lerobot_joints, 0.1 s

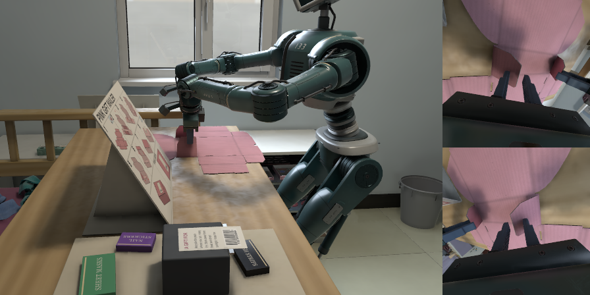R joints 74 40 -80 95 96 -69 50, 486 -90 60, -1 46 -89, 0 -89 -46, 28. L joints 75 38 -81 95 95 -68 53, 483 70 63, 0 -47 -88, 0 -88 47, 28. Torso joints 334. Base. Camera 543 1409 458, -12 -94 -31, -99 12 2
{"right_j1.pos": 74.3, "right_j2.pos": 40.3, "right_j3.pos": -79.9, "right_j4.pos": 94.7, "right_j5.pos": 95.7, "right_j6.pos": -69.2, "right_j7.pos": 49.8, "right_grip.pos": 26, "left_j1.pos": 75.1, "left_j2.pos": 38.1, "left_j3.pos": -80.8, "left_j4.pos": 95.1, "left_j5.pos": 94.9, "left_j6.pos": -68.1, "left_j7.pos": 52.8, "left_grip.pos": 26, "t1.pos": 334.5, "forward.pos": 0.0, "left.pos": 0.0, "turn_left.pos": 0.0}

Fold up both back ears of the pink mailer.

{"right_j1.pos": 73.1, "right_j2.pos": 39.2, "right_j3.pos": -81.2, "right_j4.pos": 93.9, "right_j5.pos": 96.0, "right_j6.pos": -65.2, "right_j7.pos": 49.0, "right_grip.pos": 26, "left_j1.pos": 73.0, "left_j2.pos": 36.7, "left_j3.pos": -81.0, "left_j4.pos": 94.2, "left_j5.pos": 94.1, "left_j6.pos": -64.9, "left_j7.pos": 52.3, "left_grip.pos": 26, "t1.pos": 335.4, "forward.pos": -0.3, "left.pos": 0.0, "turn_left.pos": 0.0}
